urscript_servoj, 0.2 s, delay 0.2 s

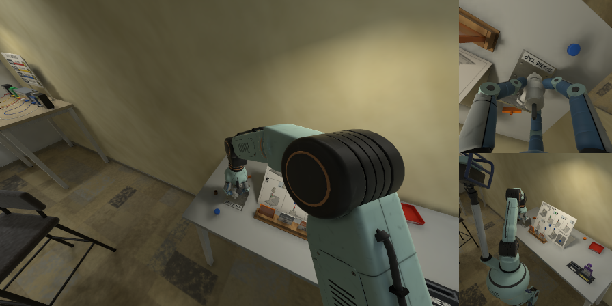R joints -28 32 87 -4 53 -43, 476 262 91, 0 1 -100, 28 96 1, 30, tips 0 -24 146, 18 12 146, -20 14 147. Torso joints 267. Base. Camera 58 224 666, 76 11 -65, 15 -99 0
servoj([-0.4888, 0.5545, 1.5251, -0.0725, 0.9312, -0.7561])
rq_move(201)
set_thumb([0.000, -0.024, 0.146])
set_index([0.018, 0.012, 0.146])
set_middle([-0.020, 0.014, 0.147])
set_torso([0.267])
set_base([0.000, 0.000, 0.0000])

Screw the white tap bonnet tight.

servoj([-0.4862, 0.5522, 1.5282, -0.0713, 0.9364, 0.0741])
rq_move(228)
set_thumb([0.000, -0.012, 0.141])
set_index([-0.002, 0.000, 0.135])
set_middle([0.000, -0.003, 0.135])
set_base([0.000, 0.000, 0.0002])
